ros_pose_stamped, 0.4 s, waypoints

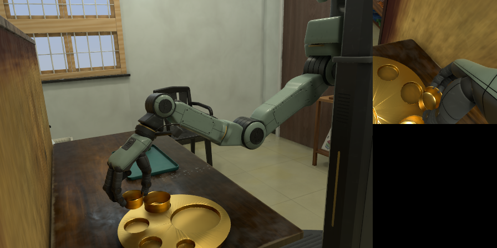R -17 791 802, 0 0 -100, -24 97 0, 51, tips 19 19 149, 31 90 150, 8 89 150, -13 51 67. Base. Camera -744 913 1185, 90 -36 -25, -39 -92 -5
pose: {position: {x: -0.0167, y: 0.7906, z: 0.8020}, orientation: {x: -0.123, y: 0.992, z: -0.001, w: 0.000}}
gripper: {position: 0.0513}
thumb: {thumb_x: 0.0194, thumb_y: 0.0190, thumb_z: 0.1487}
index: {index_x: 0.0306, index_y: 0.0898, index_z: 0.1504}
middle: {middle_x: 0.0082, middle_y: 0.0892, middle_z: 0.1498}
ring: {ring_x: -0.0135, ring_y: 0.0514, ring_z: 0.0674}
base: {forward: 0.0000, left: 0.0000, turn_left: 0.000}

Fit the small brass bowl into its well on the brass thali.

pose: {position: {x: -0.1148, y: 0.7870, z: 0.8027}, orientation: {x: -0.168, y: 0.986, z: -0.001, w: -0.002}}
gripper: {position: 0.0373}
thumb: {thumb_x: 0.0202, thumb_y: 0.0288, thumb_z: 0.1471}
index: {index_x: 0.0299, index_y: 0.0842, index_z: 0.1488}
middle: {middle_x: 0.0082, middle_y: 0.0844, middle_z: 0.1487}
ring: {ring_x: -0.0134, ring_y: 0.0506, ring_z: 0.0678}
base: {forward: -0.0002, left: 0.0000, turn_left: 0.000}
